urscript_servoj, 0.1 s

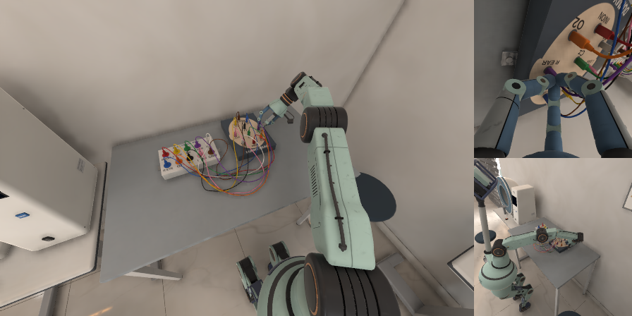R joints 29 61 36 42 92 -117, 603 -179 72, 8 64 -77, 11 76 64, 2, tips 0 -5 145, 8 7 147, -9 7 147. Torso joints 208. Base. Head -22 52. Camera 44 182 629, 57 -23 -79, -37 -93 0
servoj([0.5114, 1.0668, 0.6293, 0.7246, 1.6012, -2.0461])
rq_move(251)
set_thumb([0.000, -0.005, 0.145])
set_index([0.008, 0.007, 0.147])
set_middle([-0.009, 0.007, 0.147])
set_torso([0.208])
set_base([0.000, 0.000, 0.0000])
set_head([-0.3823, 0.9084])

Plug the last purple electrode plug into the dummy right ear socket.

servoj([0.5040, 1.0890, 0.6172, 0.7160, 1.5909, -2.0424])
rq_move(255)
set_thumb([0.000, -0.003, 0.144])
set_index([0.000, 0.000, 0.142])
set_middle([-0.001, 0.000, 0.142])
